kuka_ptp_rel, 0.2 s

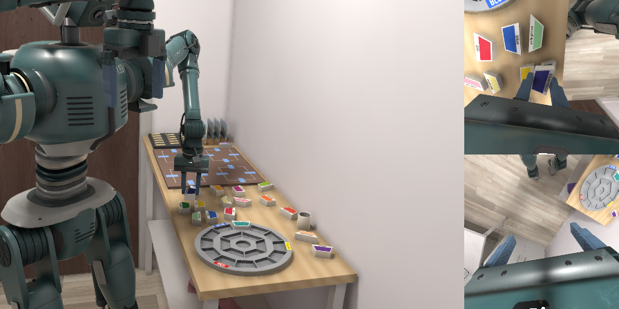R joints 137 33 -97 106 -47 98 -107, 336 -105 504, 0 0 -100, 0 100 0, 110. L joints 51 116 -119 139 -138 39 -15, 89 403 79, 0 -1 -100, -84 -54 1, 33. Torso joints 487. Base. Camera 940 -722 683, -50 81 -32, 83 55 7

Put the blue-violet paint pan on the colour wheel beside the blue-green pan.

L: PTP_REL {A1 1.88, A2 -10.02, A3 6.35, A4 1.01, A5 3.09, A6 8.99, A7 -0.82}
L: GRIP(28.6)
